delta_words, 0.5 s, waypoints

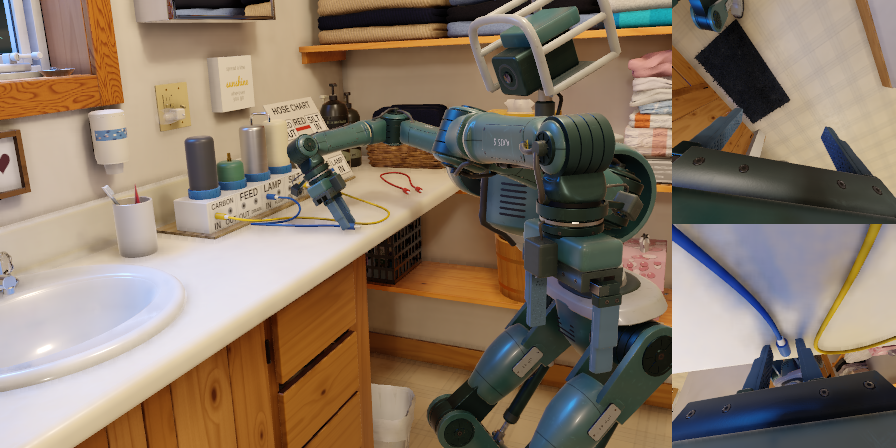R 4 423 1558, 48 86 -16, 33 -1 94, 32. L 233 319 658, 0 100 0, 25 0 -97, 110. Base. Camera 442, -1 26 96, 100 5 0

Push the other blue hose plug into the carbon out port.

R down 5 tipaway 0 close 32 L right 0 B500500500
